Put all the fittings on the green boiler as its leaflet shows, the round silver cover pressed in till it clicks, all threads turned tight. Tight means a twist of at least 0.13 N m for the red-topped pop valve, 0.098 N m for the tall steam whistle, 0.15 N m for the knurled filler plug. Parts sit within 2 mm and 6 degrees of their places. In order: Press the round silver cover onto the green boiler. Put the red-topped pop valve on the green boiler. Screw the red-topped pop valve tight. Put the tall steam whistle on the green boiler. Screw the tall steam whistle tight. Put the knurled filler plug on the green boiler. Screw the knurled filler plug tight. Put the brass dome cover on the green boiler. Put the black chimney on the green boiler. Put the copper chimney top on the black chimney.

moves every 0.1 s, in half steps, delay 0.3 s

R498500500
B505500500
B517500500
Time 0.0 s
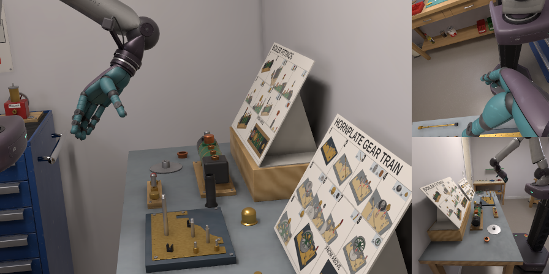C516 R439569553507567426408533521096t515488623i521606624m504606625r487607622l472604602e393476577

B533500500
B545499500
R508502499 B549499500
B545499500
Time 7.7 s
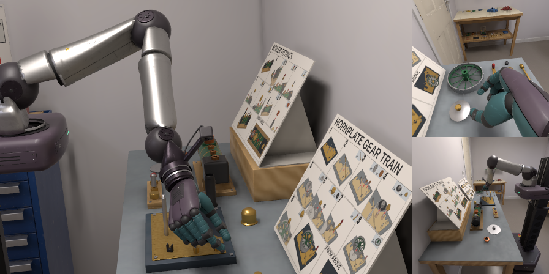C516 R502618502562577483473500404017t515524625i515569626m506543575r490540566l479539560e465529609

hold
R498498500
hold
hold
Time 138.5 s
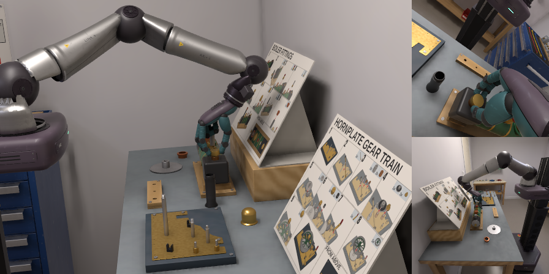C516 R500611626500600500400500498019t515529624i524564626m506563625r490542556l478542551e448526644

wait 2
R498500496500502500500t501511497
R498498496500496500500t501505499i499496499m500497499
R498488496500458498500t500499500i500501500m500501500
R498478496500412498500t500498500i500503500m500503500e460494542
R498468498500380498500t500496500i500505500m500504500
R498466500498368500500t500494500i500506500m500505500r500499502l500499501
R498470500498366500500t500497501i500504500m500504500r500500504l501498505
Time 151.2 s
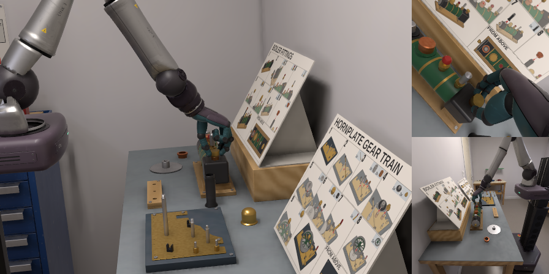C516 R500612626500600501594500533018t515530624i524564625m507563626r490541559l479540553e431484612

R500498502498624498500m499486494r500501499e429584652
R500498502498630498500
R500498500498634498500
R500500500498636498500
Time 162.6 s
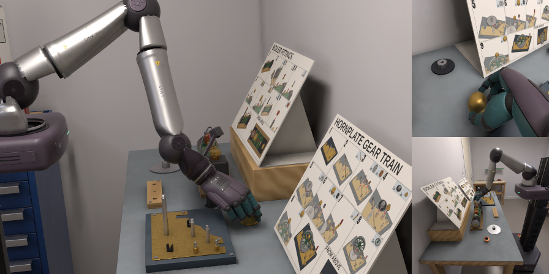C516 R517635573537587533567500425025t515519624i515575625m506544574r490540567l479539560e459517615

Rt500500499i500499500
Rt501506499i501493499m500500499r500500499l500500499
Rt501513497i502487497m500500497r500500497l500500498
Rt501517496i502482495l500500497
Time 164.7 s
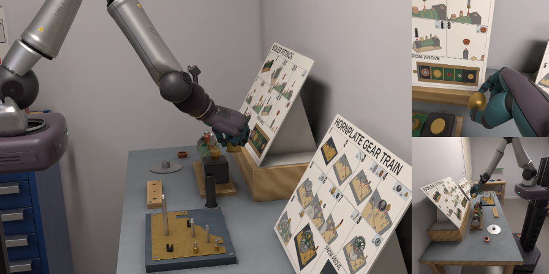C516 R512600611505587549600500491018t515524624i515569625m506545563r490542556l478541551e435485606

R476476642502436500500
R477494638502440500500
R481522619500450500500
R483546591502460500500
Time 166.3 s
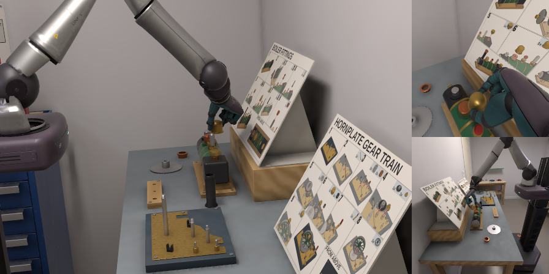C516 R502603662466587536574501568018t515524624i515569625m506545563r490543556l478542551e442494618

R494540499
R498536498
R498524498
hold
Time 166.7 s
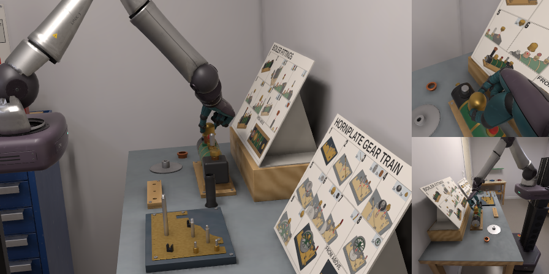C516 R497606665466587535574501568018t515524624i515569625m506545563r490543556l478542551e441494619

R498502498
hold
hold
Rt500509498i501492498
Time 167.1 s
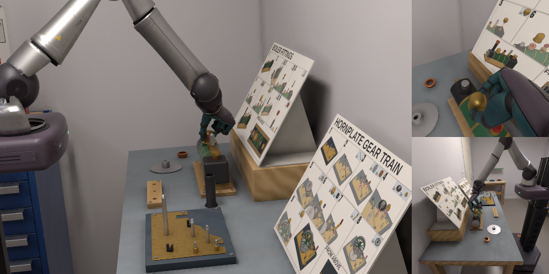C516 R497611665466587536574501568018t515524624i515569625m506545563r490543556l478542551e444497620

Rt499500500i499500500
Rt500498500i500502500
Rt500496500i500504500
Rt500494500i501506500m500499503r500499502l500499501
Ri500506500m500499506r500497504l501498505
Ri500503500m500500506r500499505l500499504
Rm500500506r500499503l501498504
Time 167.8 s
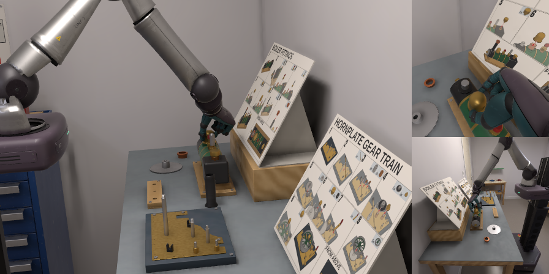C516 R497612665466587535574501568023t515520624i515573625m506545563r490543556l478542551e444497620

Rm500500506r500500502l500499504
Rr500500502l501499504
Rr500500502
Rr500500502
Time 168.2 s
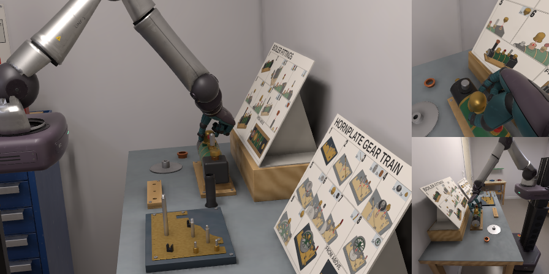C516 R497612665466587535574501568029t515516624i515577625m506544571r490541561l478539556e444497620

Rr500500502l500500501
Rr500500502
R501490494
R507472487r500499501
R517452473500508500500t500503500i500498500
R522432460500524500500t500508499i501492499m500500499r500500499l501501499
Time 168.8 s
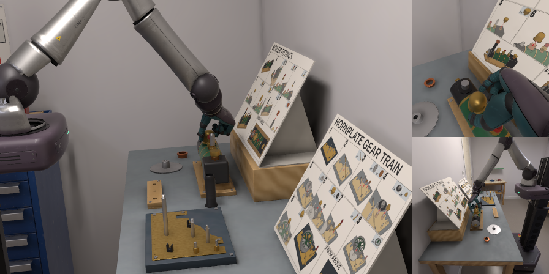C516 R497612665466587535574501568029t515516624i515577625m506544574r490541565l479539559e444497620

R520426438500548498500t500503500i500497500m500500501r500500501l501500500
R513432407500572498500t501509499i501492499m500500498r500500499l500500499
R499456385500588498500t500498501i500503501m500500501r500500501l500500501
R486484378500596500500e429448483
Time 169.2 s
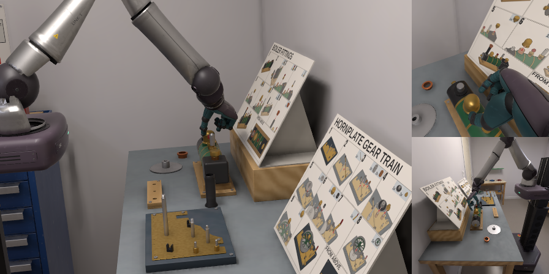C516 R499605661468587537577501564024t515519624i515574625m506544574r490540565l479539559e441493618

R473510381500598500500e433470532
R466526390498598500500t500498500e441492575
R466534396498596500500e448510599
R464538394498600500500e452532620
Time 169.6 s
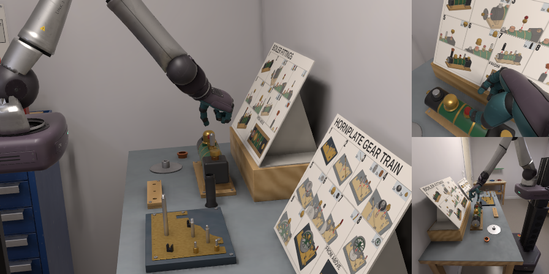C516 R501596645490587548598500521022t515521625i516573626m506544574r490540566l479539560e428482612

R461546386498606500500e452556642
R459546384498606500500
R460544390498598498500
R465540402498580498500
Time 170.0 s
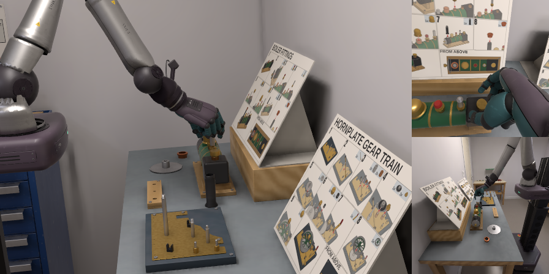C516 R496602626517587546593501464024t515519625i516575626m506544574r490540566l479539560e419482626

R472534417498560498500
R482524440498540500500
R491514467
hold
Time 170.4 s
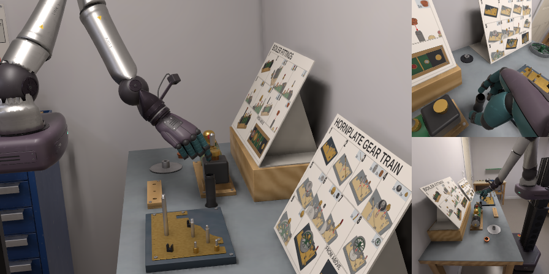C516 R490609607539587529558501418025t515519625i516575626m506544574r490540566l479539560e414494648

R498502496
hold
hold
R504510500
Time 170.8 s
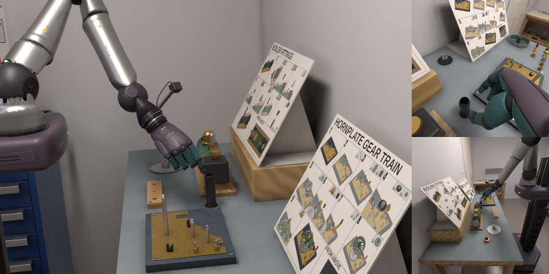C516 R488613599544588521542500409025t515519625i516575626m506544574r490540566l479539560e415500653

R514528505
R521548510
R529560513
R527560511
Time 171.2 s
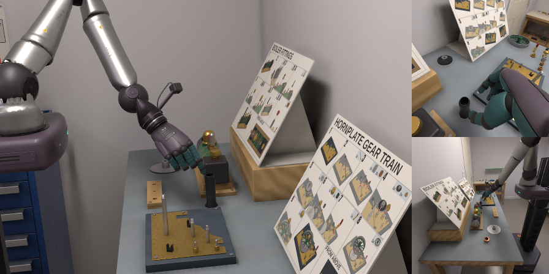C516 R488614599544588521543500410025t515519625i516575626m506544574r490540566l479539560e415501653

R523550510
R514534505
hold
hold
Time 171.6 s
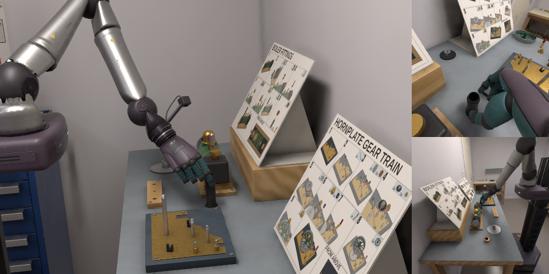C516 R493624602544588520543500410025t515519625i516575626m506544574r490540566l479539560e422510657

hold
Rt500502500i500498500
Rt500506500i500494500
hold
Rt500505500i500494500
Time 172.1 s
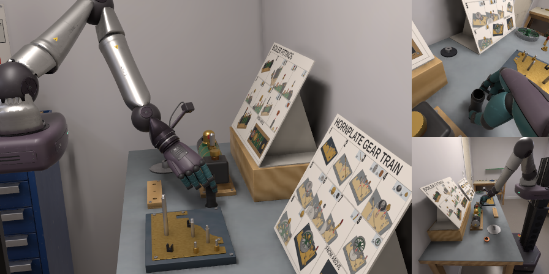C516 R495627602544588521543500410024t515519625i516575626m506544574r490540566l479539560e424514658

Rt500505500i500494500
Rt500505500i500494500
Rt500505500i500493500
Rt500505499i500493498l500500499
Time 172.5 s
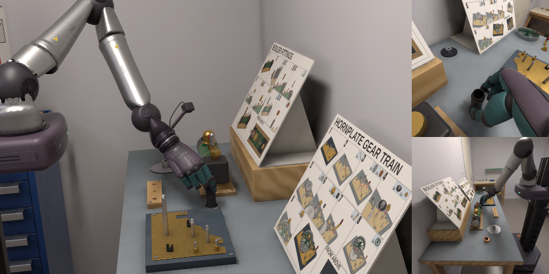C516 R495627602544588521543500410015t515526625i516568626m506544574r490540566l479539560e424514658

Rt501513496i502485495m500500497r500500498l500500497
Rt502521493i504479492r500500497
Rt502523492i504479492m500500497r500500497l501500497
R498488498t502523492i503478492m500500497r500500497l501501497
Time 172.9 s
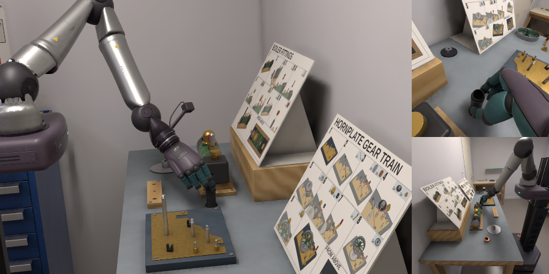C516 R495627602544588521543500410011t515527625i515564626m506544574r490540566l479539559e424514658

R498474498m500500497r500500497
R500450498500498500500m500500497r500500497l500501498
R498428500500494500500t504522493m500500497r500500497l500500498
R497404506500488500500
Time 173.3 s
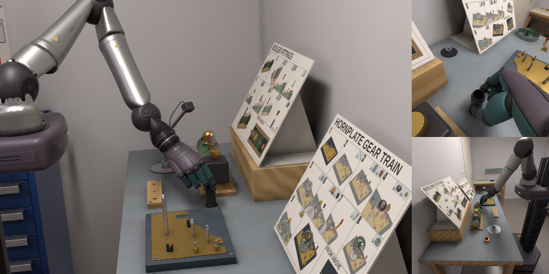C516 R495626603544588521543500410010t514529624i516564626m506544570r490540562l479540555e424514658

R499382514500484500500m500500497r500501497l500501498
R497370528500480500500
R498366546500476500500m500500497l500501498
R495378570500474500500m500501498r499501499
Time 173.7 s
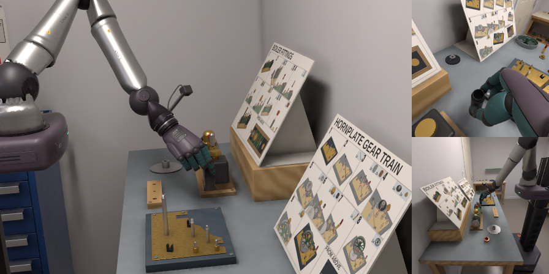C516 R495613603543588522547500411010t515529624i516564626m507544567r490540559l479540553e419503654

R495394594500472500500
R495422616500472500500
R495448632500472498500m500500499r500502499
R495474640500472498500
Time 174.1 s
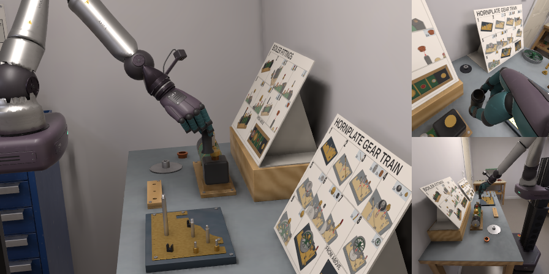C516 R495591613539588528559500419010t515529624i516564626m507545563r490542557l478541551e401486644

R494492646502472500500
R494506644502472500500e484516523
R492516642502474500500e493522529
R494528630500478500500e499530536
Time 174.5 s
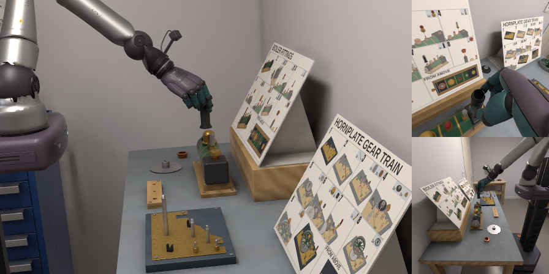C516 R494583636534588534571499430010t515529624i516564626m507545562r490543556l478541551e387484644

R493540612500482500500e504538543
R494548582500486500500e510538539
R495550550502490500500e517532534
R498538524502494500500e516522524
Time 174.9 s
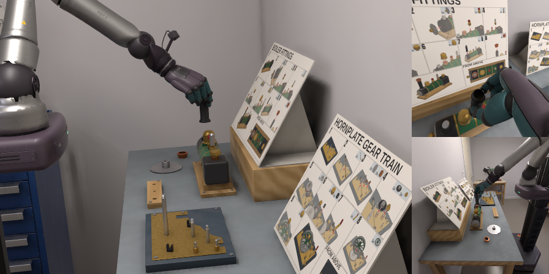C516 R494586661528588538581500441010t515529624i516564626m507545562r490543556l478541551e385487649

R499522508502496500500e511512513
Re504506504
hold
hold
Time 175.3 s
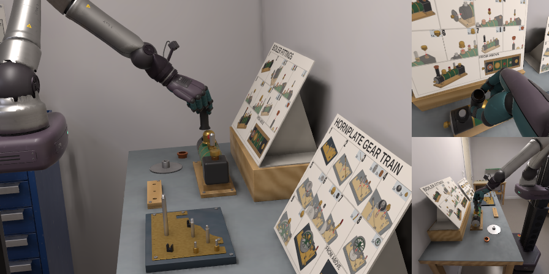C516 R493594670526588540584500446010t515529624i516564626m507545562r490543556l478541551e387493655

R498500500
R499500512
R501500526498500502500
R505504535496500502500
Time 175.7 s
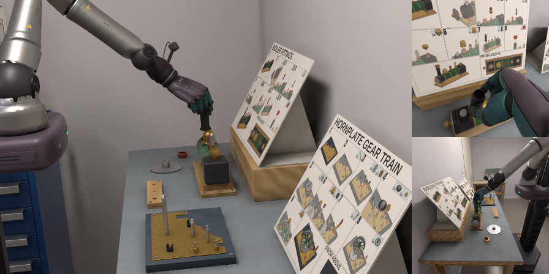C516 R493594670526588541584500446010t516529624i516564626m507545562r490543556l478541551e388494655

R505510535496500504500
R504522524
R501532512
R500536502
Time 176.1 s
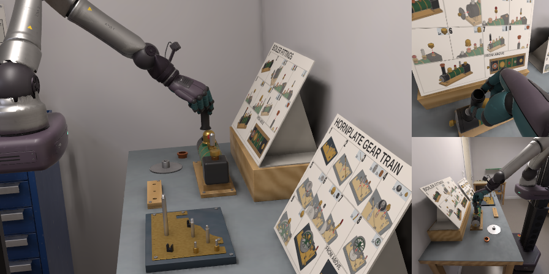C516 R494595675525589539584500446010t515529624i516564626m507545562r490543556l478541551e387496657

R498534500
R498528500
hold
hold
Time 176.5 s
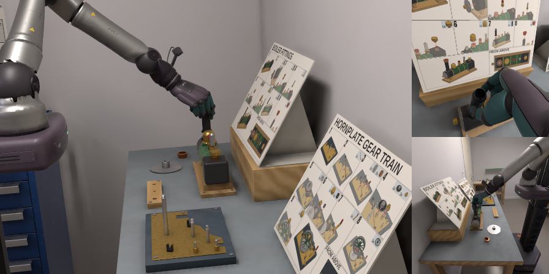C516 R494600677524589539584501446010t517529624i516563626m507545562r490543556l478541551e389500660

hold
hold
Rt501517495i503483495
Rt500506499i501494499
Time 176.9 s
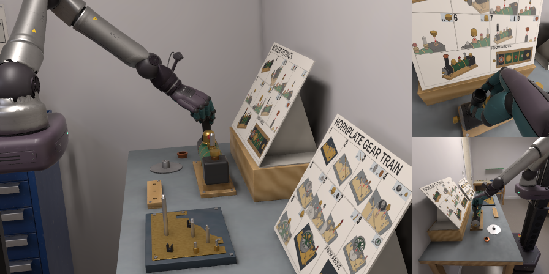C516 R495603677524589539584501446010t516529624i516563626m507545562r490543556l478541551e390502662

Rt500499500i500501500
Rt500497500i499503500
Rt500495500i499505500
Rt500492499i500509499m500499505r500498504l500500503
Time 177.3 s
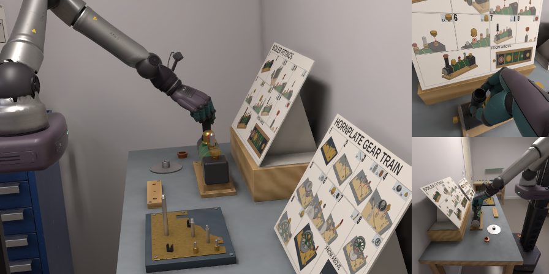C516 R495603677524589539584501446011t516528625i516564626m507545562r490543556l478541551e390502662

Rt500495500i500506499m500499506r500499503l500499503
Rm500501507r500498506l501498506
Rt499500500m500500506r500500504l500499503
Ri500499500m500500505r500500504
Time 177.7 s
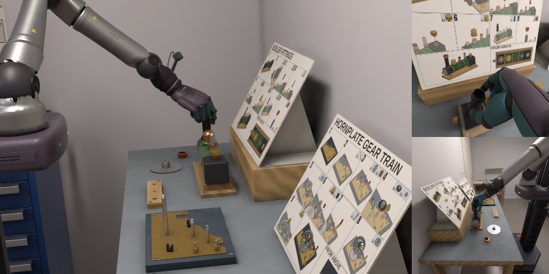C516 R495603677524589539584501446021t516522624i515572626m507544565r490542558l478541552e390502662

Rr500500502l500500502
Rm499500502r500500502
hold
Rr500499501l501500502
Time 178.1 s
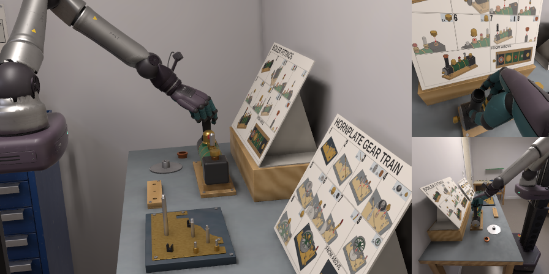C516 R495603677524589539584501446022t515521624i515573625m507544573r490542563l478540556e390502662

R498496496r500499501
R493480489
R488460481500502500500t500495500i499506500r500499501
R474434473500508498500
R460426476500518498500i500505500
R433450508500532498500t500498500e388524511
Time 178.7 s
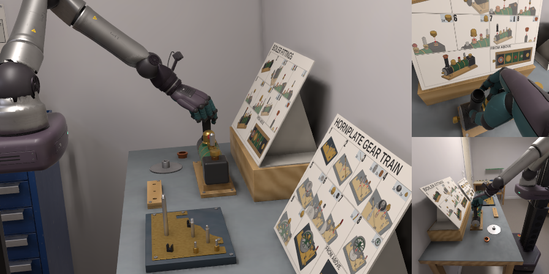C516 R494602677524589539584501446022t515521624i515572625m506544574r490541565l479540559e389501662

R411490544502544498500
R406536575502554496500
R413568590503560494500
R423590595503562494500
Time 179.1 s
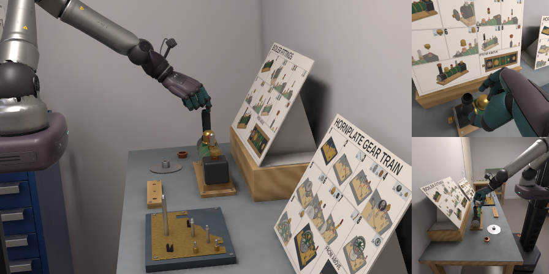C516 R489592674528589537579500439030t515516624i515578625m506544574r490540566l479540560e378498659

R429600596502560496500
R437600588502556496500
R448596579502548498500
R464588565502538498500
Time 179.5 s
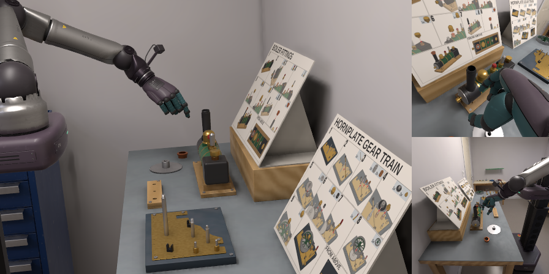C516 R474600688541587526554500416030t515516624i515579625m506544574r490540566l479540560e360521670

R479574546500526500500
R491550527500516500500
hold
hold
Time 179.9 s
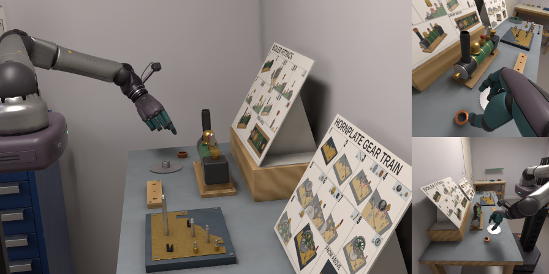C516 R466616703549586514527500404030t515516624i515579625m506544574r490540566l479540560e362542676

hold
hold
R510518501
R520538504
